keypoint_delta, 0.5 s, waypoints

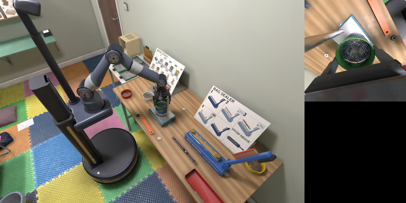R 18 897 836, -1 100 0, -99 -1 -15, 103. Base. Camera 1051, -5 72 69, 100 6 0

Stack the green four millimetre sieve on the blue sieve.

R500501502487499498512499502 B500500500
